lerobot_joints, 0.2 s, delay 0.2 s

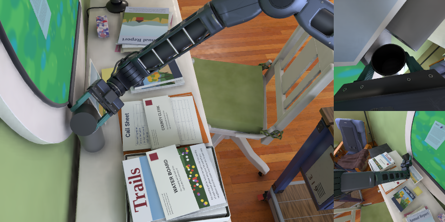R joints 38 65 29 72 -100 -55 -2, 1118 -255 170, 68 73 -9, -53 41 -74, 75. Camera 933 286 897, -7 -59 -80, -99 12 0
{"j1.pos": 38.1, "j2.pos": 65.4, "j3.pos": 29.0, "j4.pos": 71.5, "j5.pos": -100.0, "j6.pos": -55.4, "j7.pos": -2.2, "grip.pos": 68}

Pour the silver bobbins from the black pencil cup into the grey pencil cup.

{"j1.pos": 37.6, "j2.pos": 62.3, "j3.pos": 26.8, "j4.pos": 73.2, "j5.pos": -102.4, "j6.pos": -53.2, "j7.pos": -5.2, "grip.pos": 59}
